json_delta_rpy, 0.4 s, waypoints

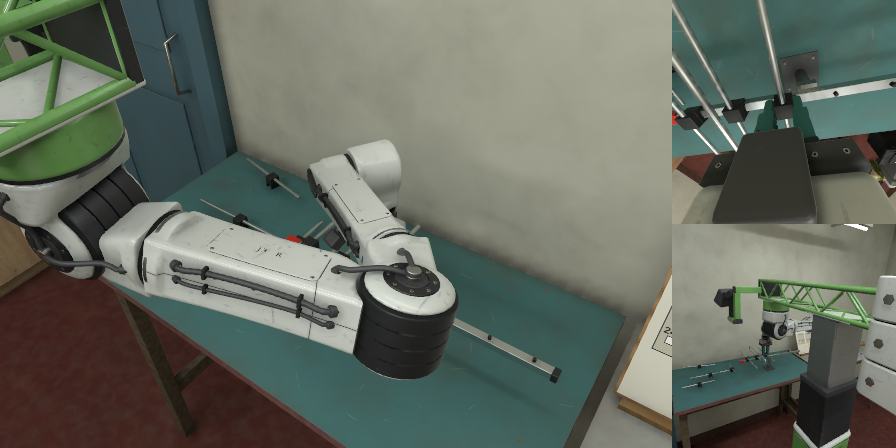R 702 -139 936, 0 0 -100, -1 -100 0, 25. Base. Camera 124 -540 1656, 58 49 -65, 60 -80 -5

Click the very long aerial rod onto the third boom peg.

{"arm": {"position": {"x": -0.3, "y": 0.2, "z": -9.8}, "grip": 0.00}}
